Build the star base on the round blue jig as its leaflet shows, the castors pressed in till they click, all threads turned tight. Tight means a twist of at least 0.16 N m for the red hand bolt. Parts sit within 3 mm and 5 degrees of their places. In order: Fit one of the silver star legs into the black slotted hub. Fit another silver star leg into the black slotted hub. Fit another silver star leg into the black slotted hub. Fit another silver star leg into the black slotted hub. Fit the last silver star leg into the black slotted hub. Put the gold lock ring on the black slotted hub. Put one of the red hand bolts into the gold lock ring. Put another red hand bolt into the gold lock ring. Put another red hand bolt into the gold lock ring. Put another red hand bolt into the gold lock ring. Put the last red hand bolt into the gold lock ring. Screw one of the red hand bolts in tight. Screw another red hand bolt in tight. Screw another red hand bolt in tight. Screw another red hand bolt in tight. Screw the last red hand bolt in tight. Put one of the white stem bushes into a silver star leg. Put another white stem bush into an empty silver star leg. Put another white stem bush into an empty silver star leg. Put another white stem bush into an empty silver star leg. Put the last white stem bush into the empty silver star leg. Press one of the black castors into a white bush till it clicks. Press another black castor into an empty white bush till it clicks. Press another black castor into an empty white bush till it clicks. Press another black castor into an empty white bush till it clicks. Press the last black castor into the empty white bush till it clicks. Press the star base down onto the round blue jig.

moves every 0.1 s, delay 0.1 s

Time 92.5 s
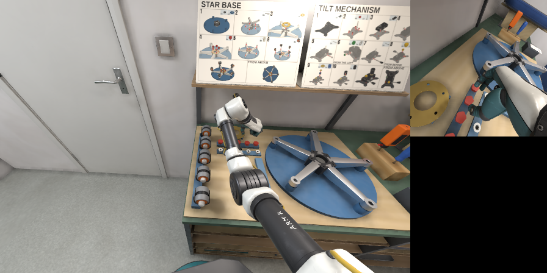C543 R561623391501597523600498503041t515519624i523575626m506575625r490540566l479539559e535600302 E487535

hold
R499497498
Re500505503
R499497499e500509505
Re500513507
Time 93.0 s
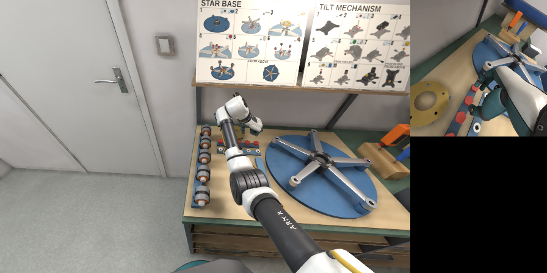C543 R561621390501597523600498503041t515519624i523575626m506575625r490540566l479539559e535599301 E487535

Re500514508
R500496498e500517508
Re500518510
Re500518511
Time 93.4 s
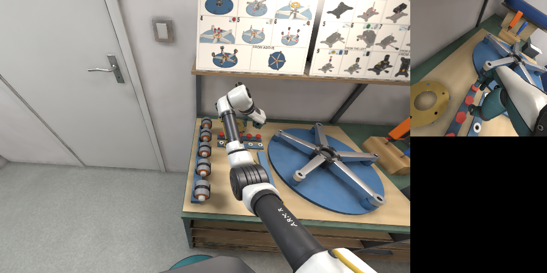C545 R562613386501597523600498503041t515519624i523575626m506575625r490540566l479539559e535597300 E487535

Re499518512
R499497499e499518512
Re499516511
R500498499e500514511
